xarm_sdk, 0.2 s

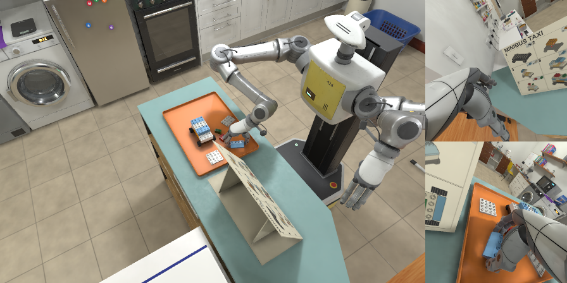R 543 -42 20, -1 0 -100, 89 -46 0, 63, tips 12 11 134, 26 89 135, 6 90 135, -11 44 72. L 424 461 290, 0 0 -100, -91 -42 0, 104, tips 9 10 133, 25 -112 135, 6 -113 135, -11 -113 131. Base. Camera 977 633 1089, -25 -55 -79, -88 47 -5
right.set_servo_cartesian([542.9, -41.9, 20.4, -179.8, 0.3, 62.7])
right.set_gripper_position(515)
right.move_thumb(12.1, 10.7, 133.7)
right.move_index(25.6, 89.2, 135.3)
right.move_middle(6.3, 90.1, 135.1)
right.move_ring(-10.7, 43.6, 71.7)
left.set_servo_cartesian([423.8, 460.6, 290.0, -180.0, -0.3, -65.0])
left.set_gripper_position(850)
left.move_thumb(8.8, 9.9, 133.1)
left.move_index(24.9, -112.5, 134.8)
left.move_middle(6.5, -112.6, 135.3)
left.move_ring(-11.4, -113.2, 131.3)
base.move(0.0, 0.0, 0.0)

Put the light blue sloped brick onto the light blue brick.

right.set_servo_cartesian([542.8, -41.9, 19.6, -179.8, 0.3, 62.7])
right.set_gripper_position(372)
right.move_thumb(12.1, 18.1, 133.9)
right.move_index(25.6, 85.3, 135.3)
right.move_middle(6.3, 86.4, 135.1)
right.move_ring(-10.7, 43.6, 70.7)
left.set_servo_cartesian([423.9, 460.6, 290.0, -179.9, -0.3, -65.0])
